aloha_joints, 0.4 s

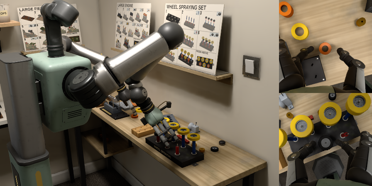R joints 121 18 -131 139 -71 -22 -43, 447 -187 92, 46 -21 -86, -38 -92 2, 53, tips 0 -36 144, 23 93 137, 0 35 146, -23 94 136. L joints 109 57 -128 113 -44 -12 -152, 569 273 44, 39 -15 -91, -39 -92 -1, 65, tips 0 42 145, 23 -102 129, 0 -40 147, -23 -103 129. Torso joints 681. Base. Camera -371 -1229 718, 52 80 -31, 83 -56 -5
[1.900, 0.988, -2.239, 1.967, -0.772, -0.201, -2.654, 0.51, 0.000, 0.042, 0.145, 0.023, -0.102, 0.129, 0.000, -0.040, 0.147, -0.023, -0.103, 0.129, 2.112, 0.311, -2.288, 2.423, -1.236, -0.388, -0.759, 0.42, 0.000, -0.036, 0.144, 0.023, 0.093, 0.137, 0.000, 0.035, 0.146, -0.023, 0.094, 0.136, 0.681, 0.000, 0.000, 0.000]

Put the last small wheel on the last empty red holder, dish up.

[1.900, 0.986, -2.239, 1.967, -0.773, -0.202, -2.652, 0.52, 0.000, 0.042, 0.145, 0.023, -0.102, 0.130, 0.000, -0.040, 0.147, -0.023, -0.104, 0.129, 2.266, 0.498, -2.234, 2.452, -1.234, -0.208, -0.940, 0.48, 0.000, -0.040, 0.144, 0.023, 0.103, 0.129, 0.000, 0.038, 0.146, -0.023, 0.102, 0.129, 0.681, 0.000, 0.000, 0.000]
